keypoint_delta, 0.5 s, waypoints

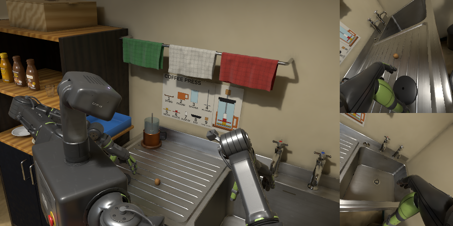R 254 545 702, 0 100 0, 82 0 57, 96, tips 15 -12 123, 21 106 124, 4 106 125, -13 107 122, -28 104 102. L -186 775 1099, 1 100 0, -99 0 -10, 96, tips 15 12 123, 24 -105 125, 6 -107 125, -10 -40 67, -21 -39 59. Base. Camera 832, 2 40 92, 100 -4 0

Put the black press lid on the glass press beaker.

R500500500 L500540504500500501500500499t500500500i500499499m500500500r500500500l500500500 B500500500
